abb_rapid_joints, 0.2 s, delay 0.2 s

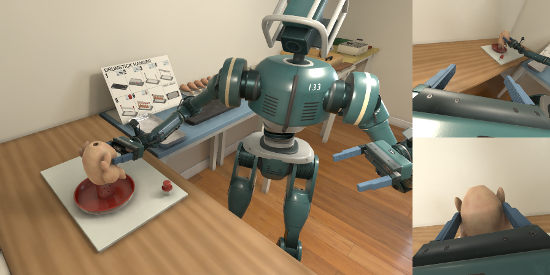R joints -39 37 32 111 -108 -17 -26, 395 -555 169, 93 -30 22, -31 -95 1, 93. L joints 11 39 14 134 -82 78 -25, 371 163 274, 35 -88 -33, -93 -37 -1, 110. Torso joints 434. Base. Camera 998 -54 693, -82 -22 -52, -28 96 4
T_ROB_R: MoveAbsJ [-39.4,37.0,32.2,111.1,-108.2,-17.1,-26.0], vmax, fine, tool0;
T_ROB_R: g_MoveTo 93.2;
T_ROB_L: MoveAbsJ [10.8,38.6,13.6,134.2,-81.9,77.8,-25.3], vmax, fine, tool0;
T_ROB_L: g_MoveTo 110.0;
Set_torso [434.0];
Set_base [0.0,0.0,0.0];

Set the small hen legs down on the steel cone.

T_ROB_R: MoveAbsJ [-39.4,39.5,25.8,105.4,-113.4,-25.5,-20.7], vmax, fine, tool0;
T_ROB_R: g_MoveTo 84.4;
T_ROB_L: MoveAbsJ [10.5,38.6,13.8,134.3,-81.8,77.9,-25.6], vmax, fine, tool0;
Set_torso [435.3];
Set_base [-0.1,-0.1,0.0];
